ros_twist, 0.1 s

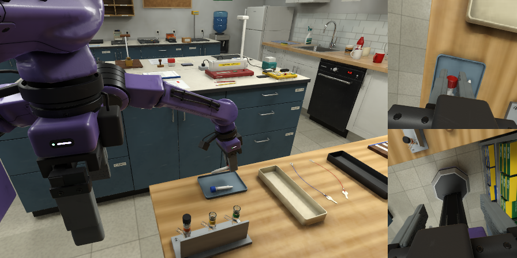R 352 -74 336, 0 0 -100, 0 -100 0, 94. L 708 276 62, 21 -2 -98, 6 -100 4, 19. Camera 418 -308 544, 22 86 -47, 97 -25 0

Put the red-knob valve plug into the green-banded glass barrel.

right_twist: {linear: {x: 0.000, y: 0.000, z: 0.000}, angular: {x: 0.00, y: 0.00, z: 0.00}}
right_gripper: {position: 0.094}
left_twist: {linear: {x: -0.027, y: -0.061, z: 0.119}, angular: {x: -0.51, y: -0.58, z: -0.68}}
left_gripper: {position: 0.013}
